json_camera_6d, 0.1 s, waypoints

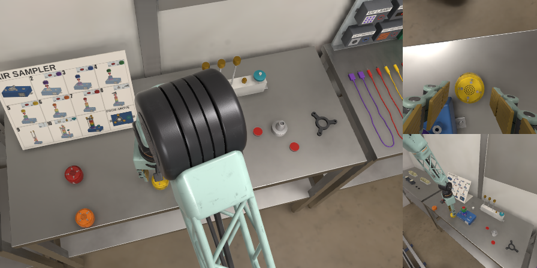R -139 136 1269, -6 42 91, -100 -3 -5, 72. Base. Camera 2151, 5 -42 -91
{"arm": {"position": [-0.139, 0.136, 1.269], "rotation": [-0.011, 0.909, -0.417, -0.998, -0.033, -0.045], "gripper": 0.072}, "base": [0.000, 0.000, 0.000]}

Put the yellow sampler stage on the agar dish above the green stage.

{"arm": {"position": [-0.140, 0.142, 1.284], "rotation": [0.001, 0.908, -0.418, -0.999, -0.021, -0.050], "gripper": 0.072}, "base": [0.000, 0.000, 0.000]}
